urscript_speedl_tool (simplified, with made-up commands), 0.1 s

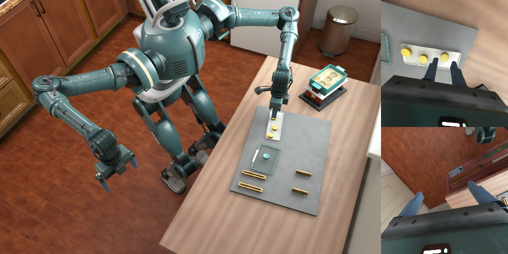R -317 992 558, 0 100 0, 70 0 71, 110. L 284 1160 945, 0 100 -1, 34 1 94, 31. Base. Camera 1221, -6 79 61, 100 8 0

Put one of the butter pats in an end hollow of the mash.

right: speedl(in_tool([0.000, 0.000, 0.000, 0.00, 0.00, 0.00]), a=5)
right: rq_move(0)
left: speedl(in_tool([-0.001, 0.001, 0.070, 0.00, 0.00, 0.00]), a=5)
left: rq_move(182)
set_base([0.000, 0.000, 0.00])
